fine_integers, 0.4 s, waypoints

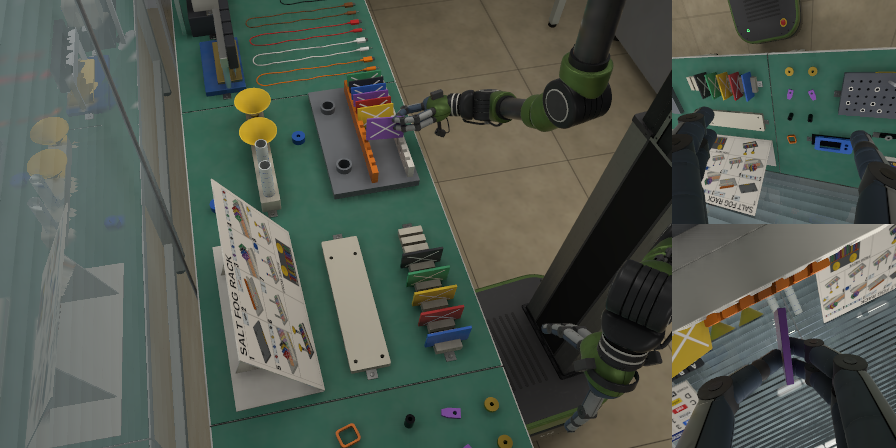R 325 -457 129, 100 5 -8, -2 94 35, 0, tips 0 -8 144, 12 9 146, -12 9 146. L 366 339 371, 11 -26 -96, 24 94 -23, 126, tips 0 75 145, 12 -74 147, -12 -74 147. Base. Camera 807 560 1299, -17 -54 -83, -95 30 0
32468,-45652,12934,2523,16367,3152,0,0,-757,14397,1151,876,14618,-1152,875,14643,36641,33925,37140,3436,29613,-3798,12610,0,7518,14543,1151,-7407,14654,-1152,-7407,14654,0,0,0

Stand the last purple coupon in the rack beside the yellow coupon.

32496,-45099,11208,2571,16412,3102,0,0,1796,12846,1151,-1615,13222,-1151,-1673,13193,36645,33872,37155,3436,29612,-3800,12610,0,7519,14542,1151,-7410,14652,-1151,-7410,14652,59,-63,-2
